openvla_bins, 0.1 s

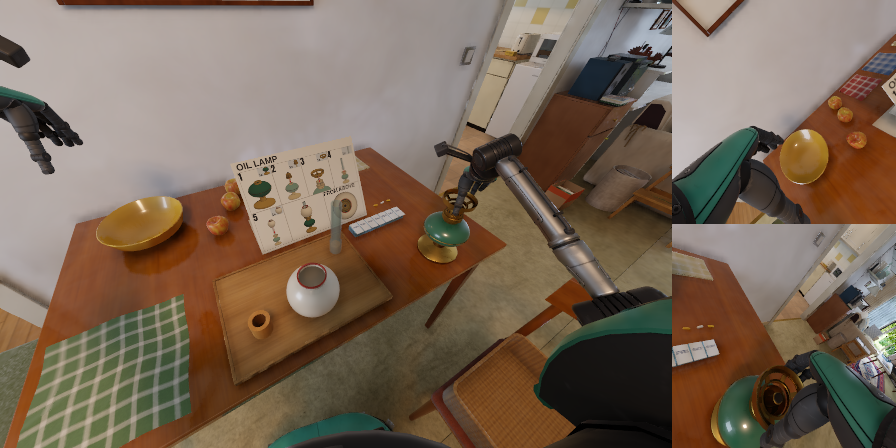R 351 -68 669, -1 72 70, 49 -60 63, 88, tips 14 -6 125, 21 99 126, 4 97 126, -13 93 121, -28 104 102. L -535 -139 458, -1 72 70, 34 66 -67, 96, tips 15 12 123, 21 -106 124, 4 -106 125, -13 -107 122, -28 -104 102. Base. Head -15 41. Camera 627, 1 -72 -70

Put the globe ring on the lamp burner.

128 130 130 128 128 128 194 128 128 128 128 128 128 128 128 128 128 128 128 128 128 128 128 128 128 128 128 128 255 128 128 128 128 128 128 128 128 128 128 128 128 128 128 128 128 128 128 128 128
